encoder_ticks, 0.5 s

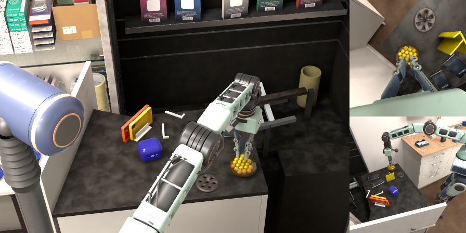R joints -22 71 11 37 -12 73 -1, 659 295 85, 0 -1 -100, -50 86 -1, 14. Torso joints 440. Camera -272 -669 1463, 42 61 -67, 80 -59 -3
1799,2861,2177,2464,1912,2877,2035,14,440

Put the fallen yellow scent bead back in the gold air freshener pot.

1803,2867,2176,2473,1911,2861,2033,10,440
